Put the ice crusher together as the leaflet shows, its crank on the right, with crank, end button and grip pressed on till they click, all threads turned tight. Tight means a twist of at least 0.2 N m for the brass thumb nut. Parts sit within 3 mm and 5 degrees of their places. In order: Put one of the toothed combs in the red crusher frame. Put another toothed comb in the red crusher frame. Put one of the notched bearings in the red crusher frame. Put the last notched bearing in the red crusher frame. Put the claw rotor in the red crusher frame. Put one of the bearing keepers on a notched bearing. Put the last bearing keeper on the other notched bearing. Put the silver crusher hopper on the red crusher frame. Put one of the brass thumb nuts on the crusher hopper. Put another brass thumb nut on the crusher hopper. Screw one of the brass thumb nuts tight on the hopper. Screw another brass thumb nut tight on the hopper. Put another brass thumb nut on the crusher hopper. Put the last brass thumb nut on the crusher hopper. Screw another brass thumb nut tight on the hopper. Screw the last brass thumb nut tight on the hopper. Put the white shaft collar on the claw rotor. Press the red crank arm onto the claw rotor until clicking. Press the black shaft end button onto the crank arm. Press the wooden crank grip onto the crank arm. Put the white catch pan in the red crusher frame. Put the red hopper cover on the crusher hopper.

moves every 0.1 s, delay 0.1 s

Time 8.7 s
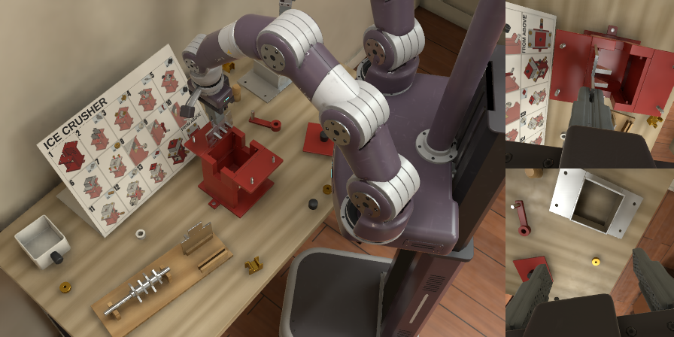C557 R528778560500600501519499598094e557669522 L484782474508599509576500435003e521682432

hold
L501501495500500499500
L501503492
L501504493
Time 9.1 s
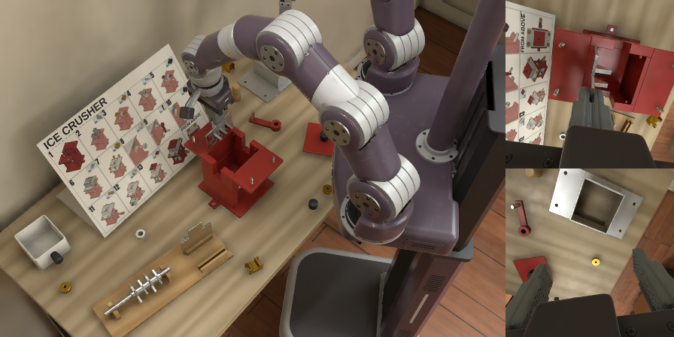C557 R528778560500600501519500598094e557669522 L484782473508599509576499435003e520683432

L501505496
L500505497
L499505497
L499503498499500501500
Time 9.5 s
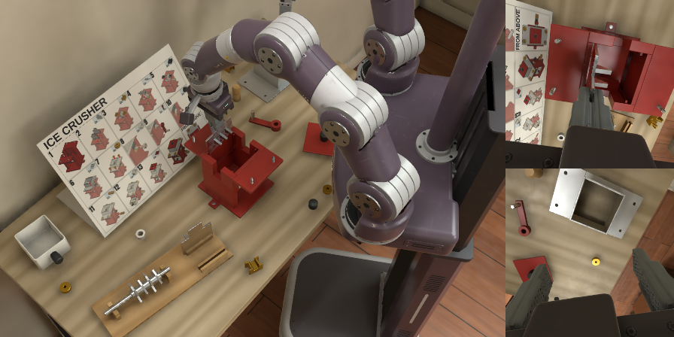C557 R528778560500600501519499598094e557669522 L483785472509599509576499435003e519683432

L500501499498501502500
L503503502495501505500
L504505504493500507500
L504503502495500505500
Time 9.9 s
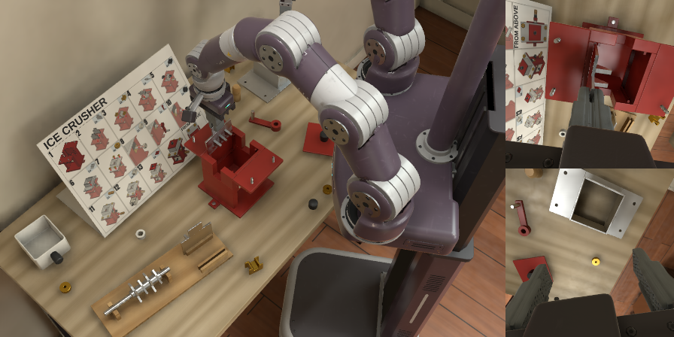C557 R528778560500600501519499598094e557669522 L484786472505600505576499434003e520684434

L502500500
hold
hold
hold
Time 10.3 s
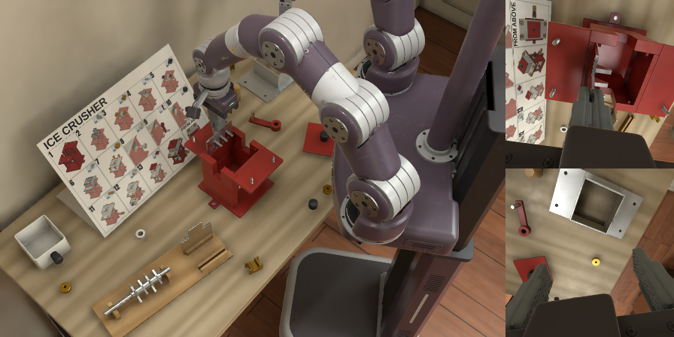C557 R528778560500600501519499598094e557669522 L484788473501600500576500435003e521685436

hold
L502509500
L502519500
L502525499500500500500
L502526498
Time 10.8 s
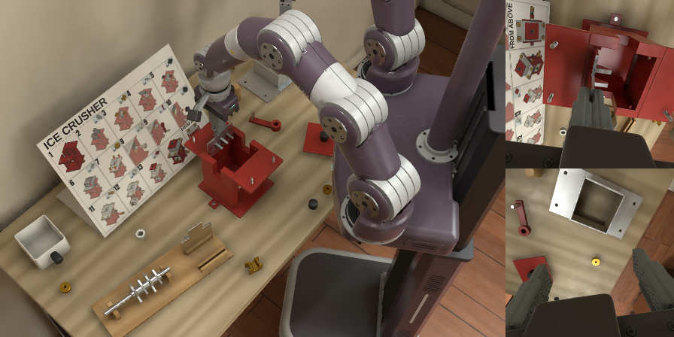C557 R528778560500600501519499598094e557669522 L485792473501600500576499435003e520687437

L501522498
L501515499
L501507499
hold
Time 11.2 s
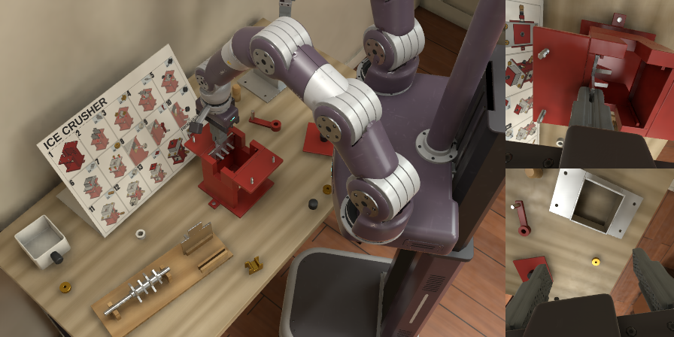C557 R528778560500600501519499598094e557669522 L485802473501600500576499435003e518693440

hold
hold
L501502498500500499517
hold
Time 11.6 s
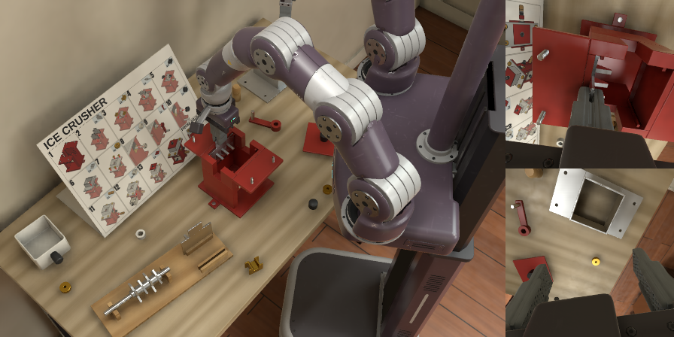C557 R528778560500600501519499598094e557669522 L485802473501600500576499435003e518693440

hold
L501499499
L502492499
L502482499
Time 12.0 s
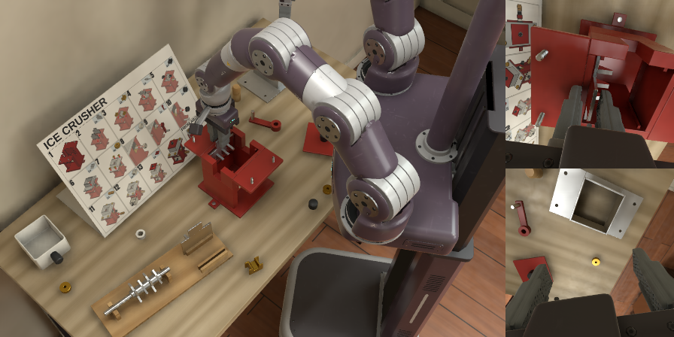C557 R528778560500600501519499598094e557669522 L484802473502600500576499435020e517694440

L498476490500502500530
L492475476500506500500
L487481461500508500500
L486490450500506500500
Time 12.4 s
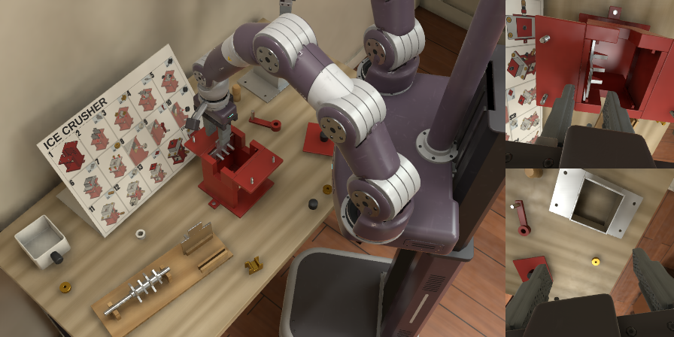C557 R528778560500600500519500598094e557669522 L483794469501600500573499432050e519687435

L486498445500504500500
L487502443500504500500
L487506443499504500500
L487510444499504500500
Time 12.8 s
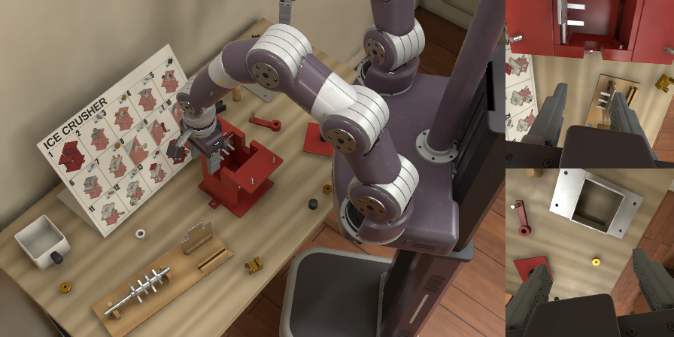C557 R528778560500600500519500598094e557669522 L476792446501600501567500426050e516683423

L487516448499504500500
L488523453499503501500
L489526463499502501500
L492525475
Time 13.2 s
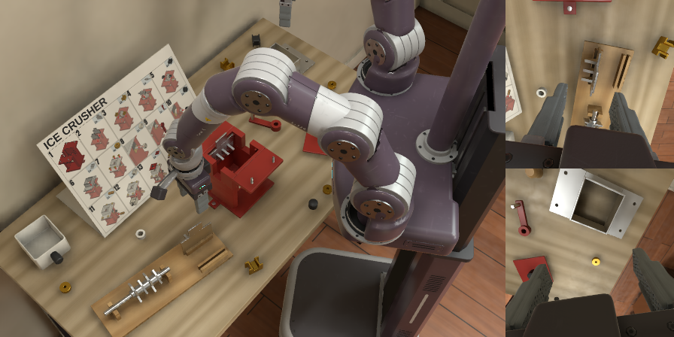C557 R528778560500600500519500598094e557669522 L470799424502600500563499423050e509686412

L496519485
L498509493
hold
hold
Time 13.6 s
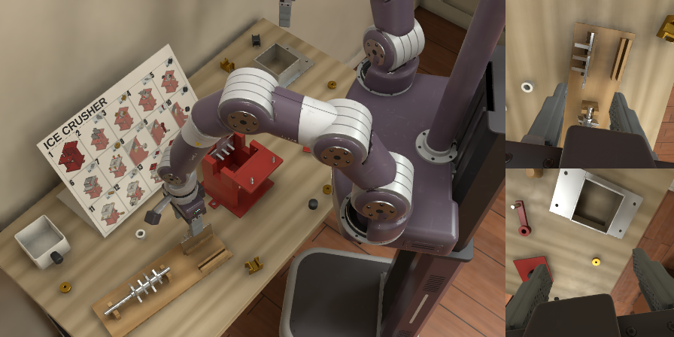C557 R528778560500600501519499598094e557669522 L468807417502600500562499422050e504691408

hold
hold
L503508504500499500486
L506517509
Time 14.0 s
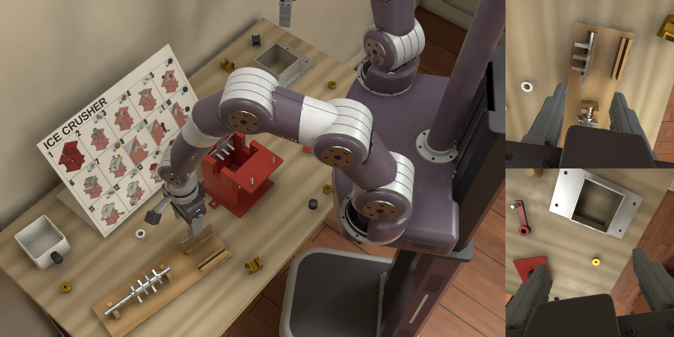C557 R528778560500600501519499598094e557669522 L468807417501600500563499422050e504692409

L506524509500499500500
L505526507
L504523504
L502517501
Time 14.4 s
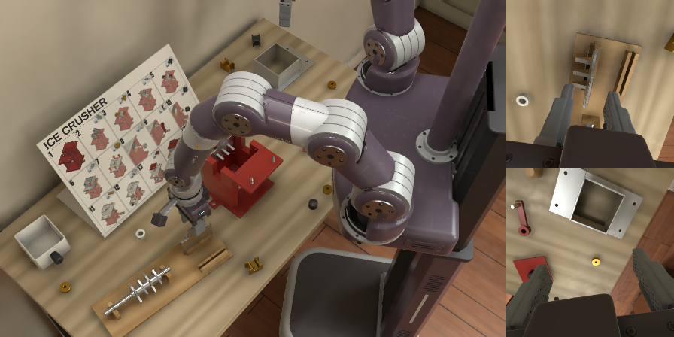C557 R528778560500600501519499598094e557669522 L470817421502600499564498423036e501699412

L501509499
hold
hold
L501499499501499501464
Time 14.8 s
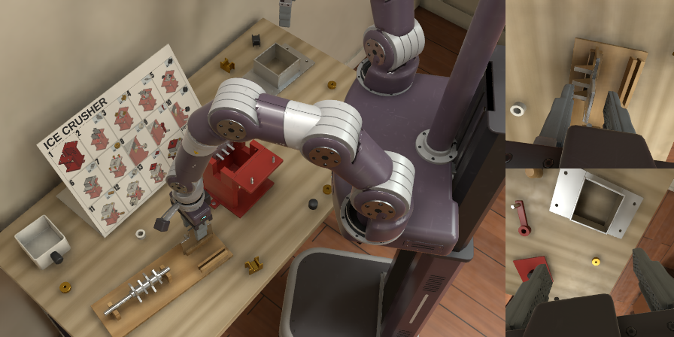C557 R528778560500600501519499598094e557669522 L470822421502600499564499423036e499702413

hold
L501499499500500500500
hold
hold
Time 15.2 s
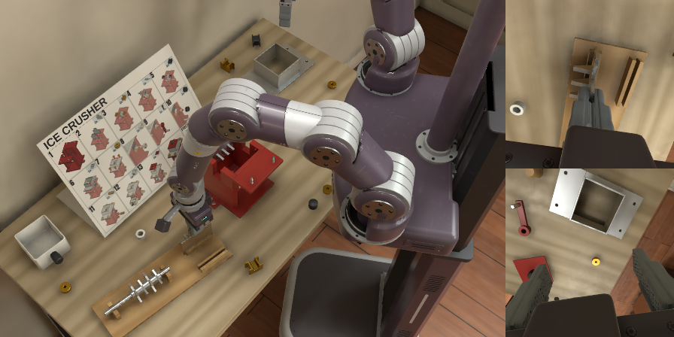C557 R528778560500600501519499598094e557669522 L470822421501600500564499423003e499702413

hold
L500489500
L501476501
L503464504500499500500
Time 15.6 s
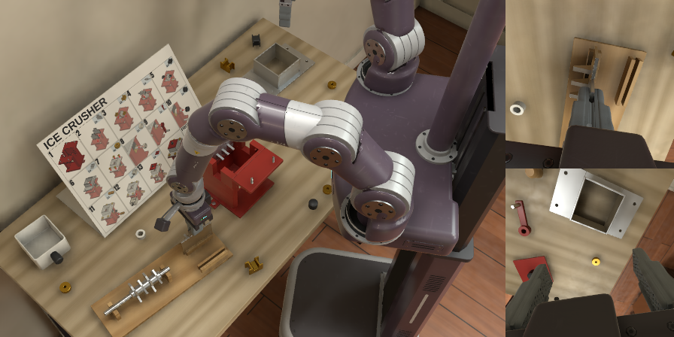C557 R528778560500600501519499598094e557669522 L470820421501600499564499423003e500701413

L505456507500498500500
L508450510499497500500
L510447513499496500500
L514448518499497500500
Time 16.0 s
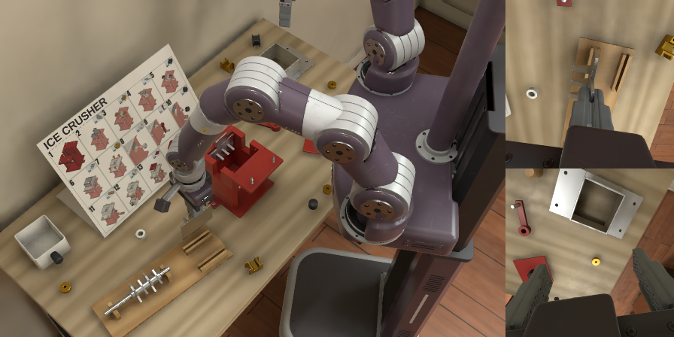C557 R528778560500600501519499598094e557669522 L471805424501600499566499425003e508687413

L518452522499498500500
L525460528498498500500
L530469534498499500500
L534479538498500501500
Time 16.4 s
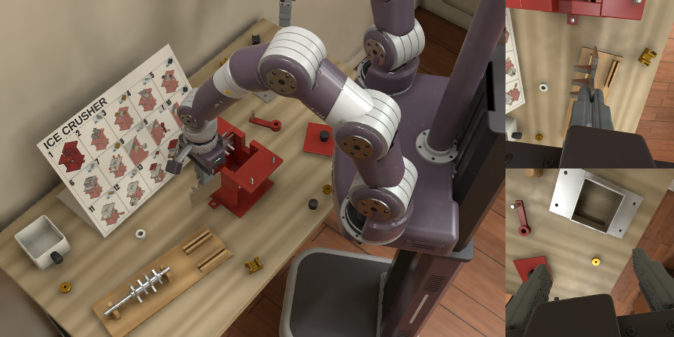C557 R528778560500600501519499598094e557669522 L478784432499600497569498427003e522674415

L535488540498500502500
L534498540498499502500
L531505537499498502500
L524510529500495503500
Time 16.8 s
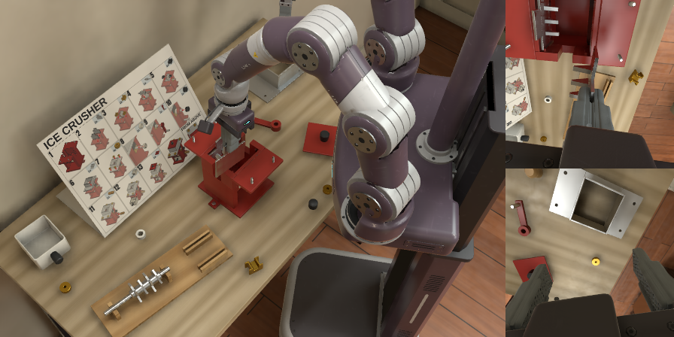C557 R528778560500600501519499598094e557669522 L492777449496600493570498428003e533671423

L517513519500493503500
L509509509500495502500
hold
hold
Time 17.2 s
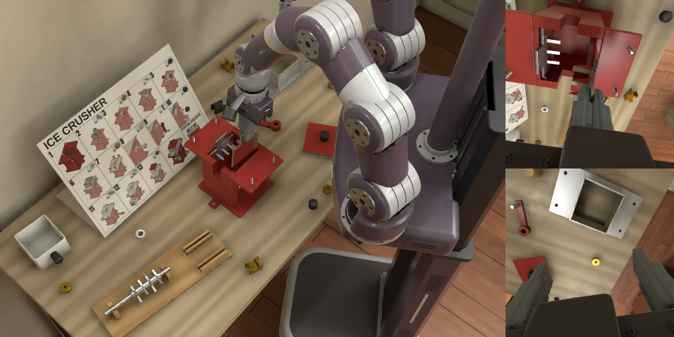C557 R528778560500600501519499598094e557669522 L501782461492599491575500434003e535674430

hold
L501503500
L501507500500499500500
L500508500
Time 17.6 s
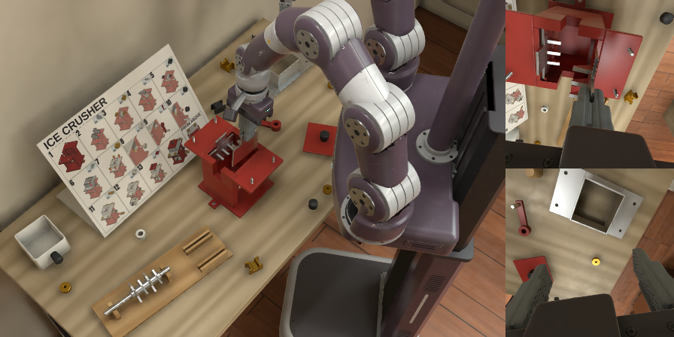C557 R528778560500600501519499598094e557669522 L501782461493599491575500434003e535674430

L500506499
L502505499
L504505500501500499500
L503503500
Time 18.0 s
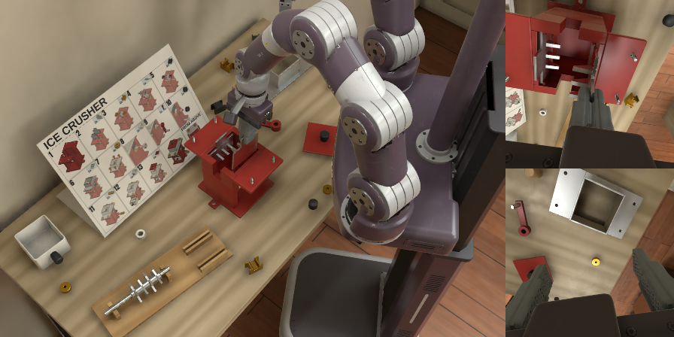C557 R528778560500600501519499598094e557669522 L501786461493599491576500435003e534676432

L501501498503500498500
L499503496506500495500
L498506495508500494500
L498504496505500496500
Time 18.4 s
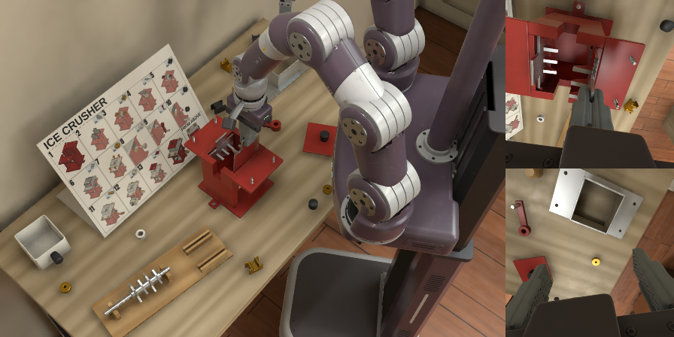C557 R528778560500600501519499598094e557669522 L501788461497600496576499435003e532676431

L500500498
hold
hold
L500508498
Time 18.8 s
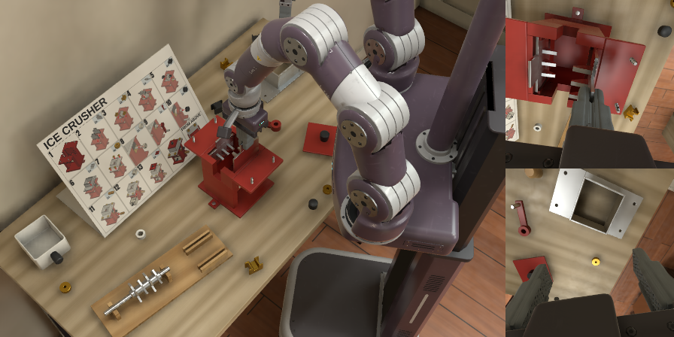C557 R528778560500600500519500598094e557669522 L501789460501600500576499435003e530677430

L500519497
L500525497
L501526498
L501521499
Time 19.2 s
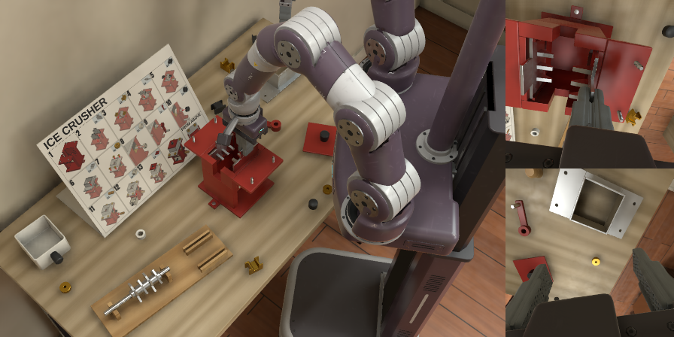C557 R528778560500600501519499598094e557669522 L501795460501600500576499435003e527681432

L501515499
L501507499
hold
L502501498500500500500
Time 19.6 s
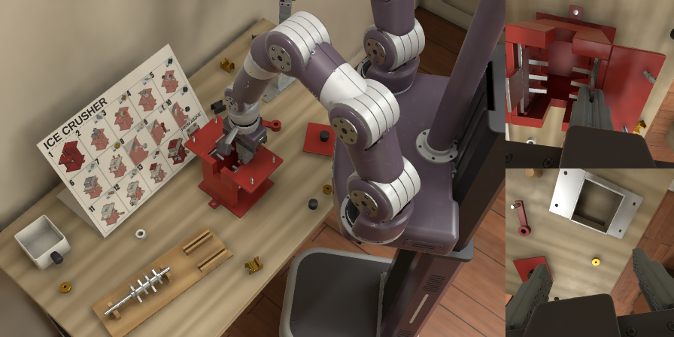C557 R528778560500600501519499598094e557669522 L500803460501600500576499435003e524686435

hold
hold
L501502498499500500517
hold
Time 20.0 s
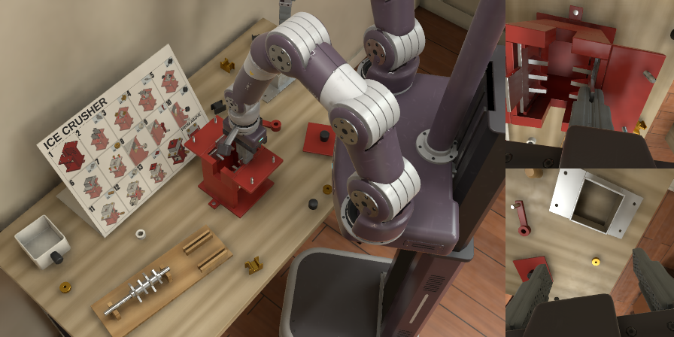C557 R528778560500600501519499598094e556670522 L500803460501600501576500435003e524686435

hold
L501498499
L501496499
L501488499500499500500
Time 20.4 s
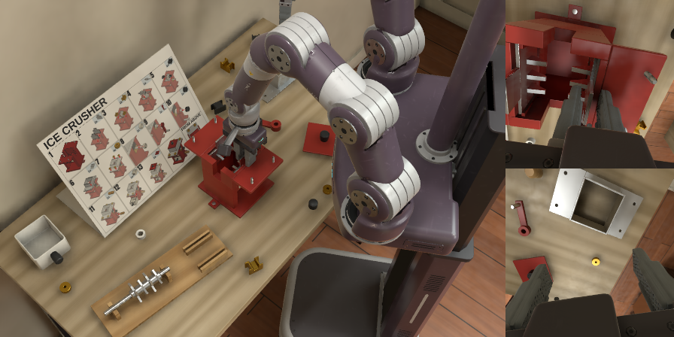C557 R528778560500600501519499598094e557669522 L500804460501600500576499435020e524686435

L501478497500495500540
L502473489500480500540
L504475478500465500540
L505483467500455500500
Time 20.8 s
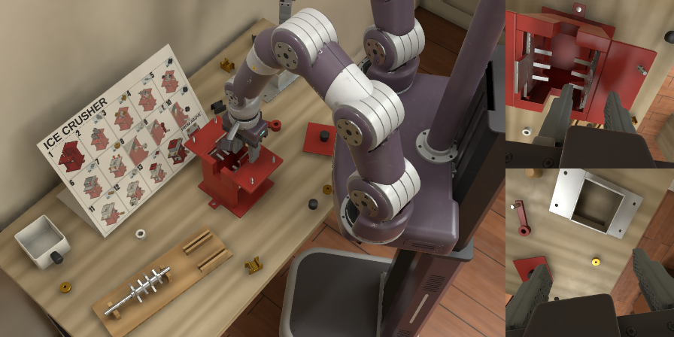C557 R528778560500600500519500598094e557669522 L501796458501600500584499445053e527680431

L505492460499450500500
L506500457499448500500
Re500501500 L506506457499448500500e495494483
L507510458499448499500
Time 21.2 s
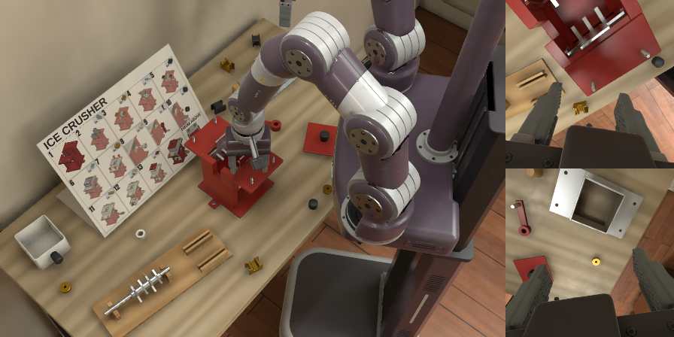C557 R528778560500600500519500598094e557669522 L502791445500600501600499505062e530674421

L506514460499449499500
L506518463499449500500
L506522465498448500500
L506527467498448500500
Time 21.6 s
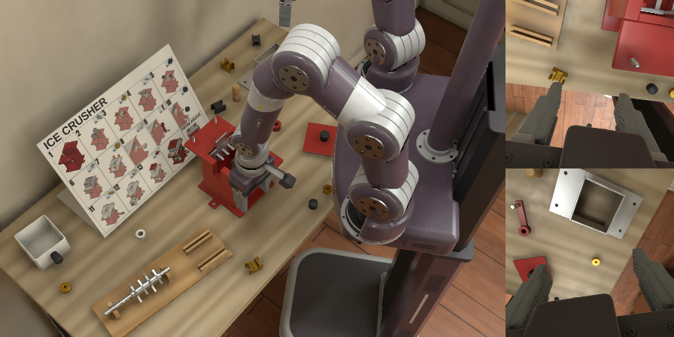C557 R528778560500600500519500598094e557670522 L504797428501600501568499573062e525675414

L505532469499449500500
Re500499500 L505539473500451500500e477533488
Re500498500 L505542476499456500500e488540486
Re500498500 L505538480499466501500e496537487
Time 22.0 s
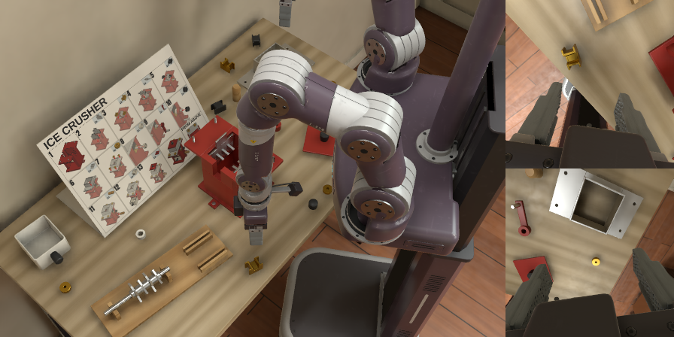C557 R528778560500600501519500598094e557670522 L506809414501600500498500600062e515686410

L505530485499476501500
L504517492499487501500
hold
L501500499
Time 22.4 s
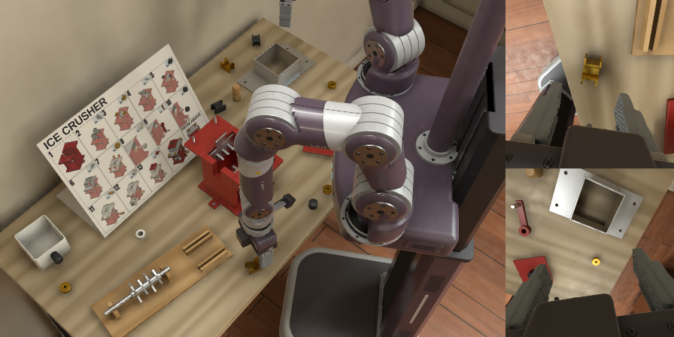C557 R528778560500600501519499598094e556669522 L507825407501600500453501588062e514698405

hold
hold
L498508498501500500484
L495518496501499500500
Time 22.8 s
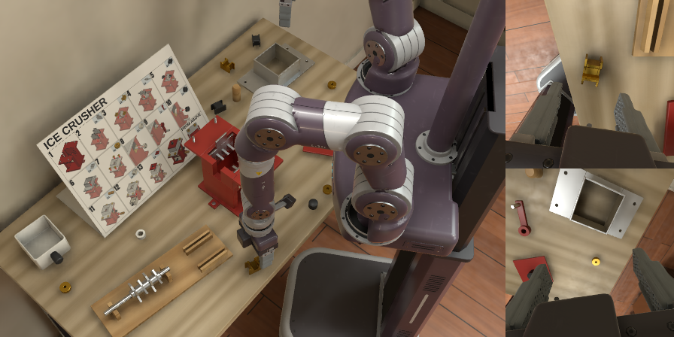C557 R528778560500600501519499598094e556669522 L507825407501600499453501588062e514699405

L495523496
L496525497
L498522498
L500516498
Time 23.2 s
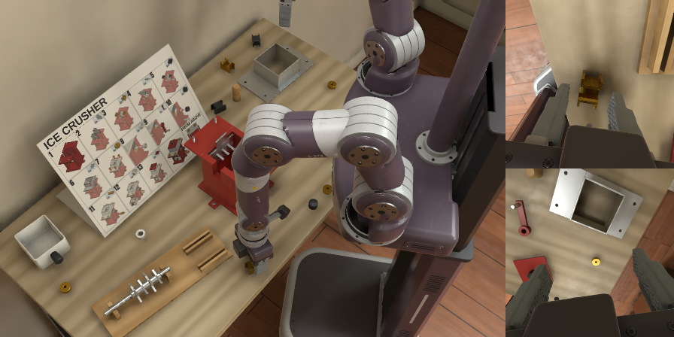C557 R528778560500600501519499598094e556669522 L505836406501600500452501588046e513708404

L501508499
hold
hold
L501499499500500500460
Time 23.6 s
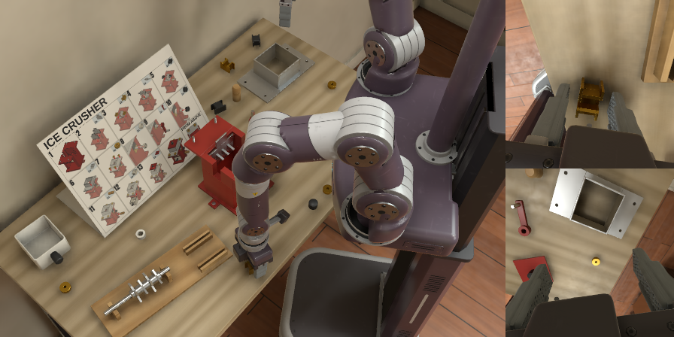C557 R528778560500600501519499598094e556669522 L505839406501600500452500588046e513713404

L501499499500500500460
L501499499500500500462
hold
hold
hold
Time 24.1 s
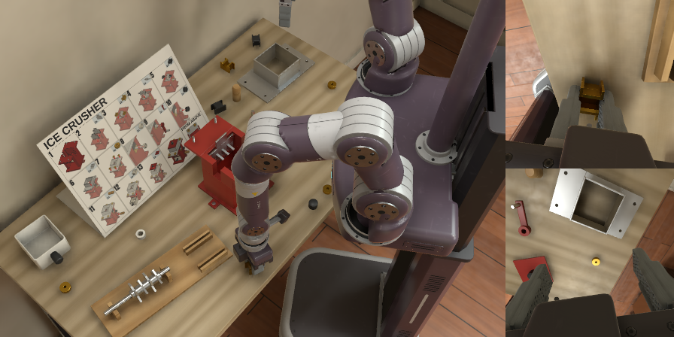C557 R528778560500600501519499598094e556669522 L505839406501600500452501588024e513713404

L499490502500501500500
L497479504500504500500
L494469509500508500500
L490464514500511500500
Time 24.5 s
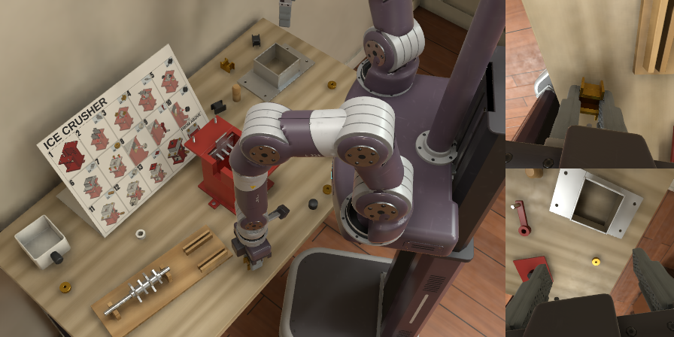C557 R528778560500600501519499598094e556669522 L503833407501600500456500590024e512709405

L489464516500513500500
L489467517500513500500
L489468518500513500500
L489470520501514499500
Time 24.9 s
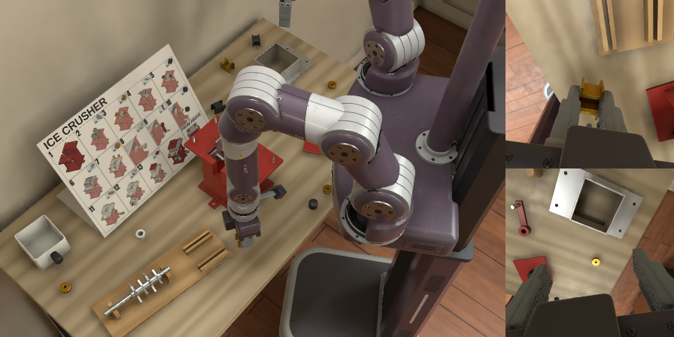C557 R528778560500600501519499598094e556669522 L499818415500600500473500596024e507693411

L489471521500515499500
L488470524500517500500
L485468531500520501500
L484469539500523500500
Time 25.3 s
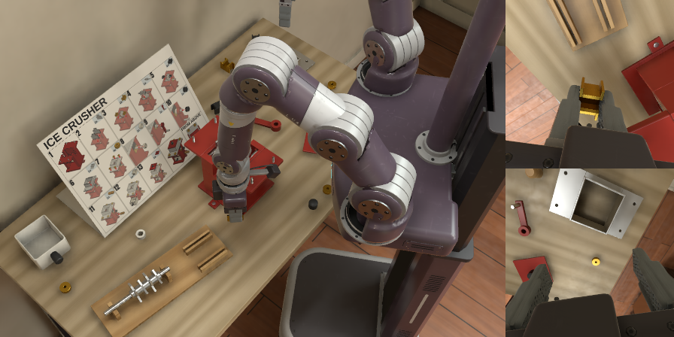C557 R528778560500600501519499598094e556669522 L494805425501600500497500600024e510682416

L484472544500526500500
L484479546501529500500
L486488545501530500500
L489498541501529500500
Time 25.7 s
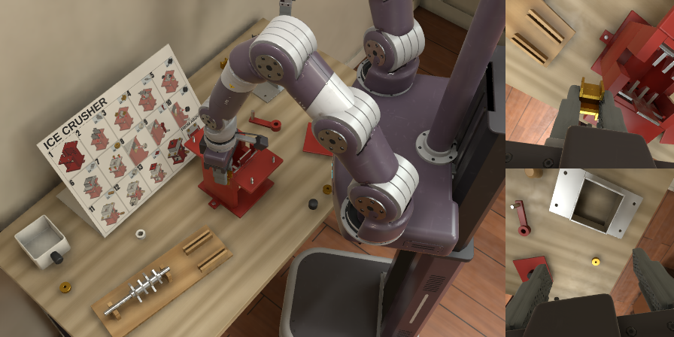C557 R528778560500600501519499598094e556669522 L487795442500600499531501595024e517678424

L493508531501525500500
L496512519501519500500
L499507508501510500500
hold
